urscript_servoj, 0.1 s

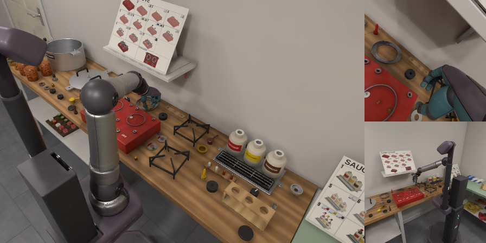R joints -17 8 16 105 -32 36 48, 489 219 183, 1 1 -100, 100 8 1, 32, tips 15 23 124, 23 70 126, 6 70 125, -10 40 66, -21 40 59. Torso joints 615. Base. Camera -200 -519 942, 60 46 -65, 64 -77 5
servoj([-0.2882, 0.1407, 0.2845, 1.8402, -0.5500, 0.6353, 0.8357])
rq_move(170)
set_thumb([0.015, 0.023, 0.124])
set_index([0.023, 0.070, 0.126])
set_middle([0.006, 0.070, 0.125])
set_ring([-0.010, 0.040, 0.066])
set_little([-0.021, 0.040, 0.059])
set_torso([0.615])
set_base([0.000, 0.000, 0.0000])

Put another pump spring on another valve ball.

servoj([-0.4589, 0.2008, 0.3263, 1.7882, -0.6928, 0.7386, 1.0970])
rq_move(169)
set_little([-0.022, 0.039, 0.059])
